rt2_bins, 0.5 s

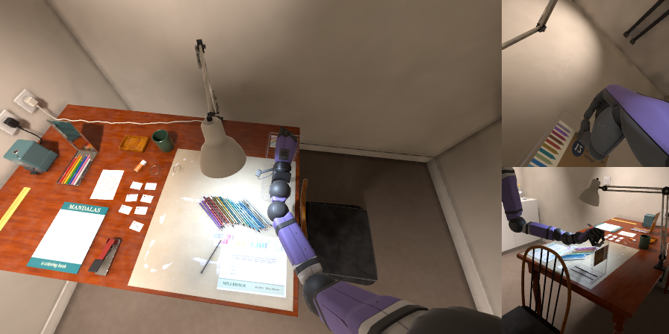R 155 -547 218, -1 -93 -35, 1 -35 93, 0, tips 17 40 104, 19 54 103, 7 34 82, -9 30 74, -18 31 66. Base. Camera 209 -63 826, 7 -46 -89, -99 -14 0

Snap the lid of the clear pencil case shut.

0 127 133 128 142 128 130 234 128 114 139 126 142 141 128 129 129 128 129 130 128 128 129 128 128 128
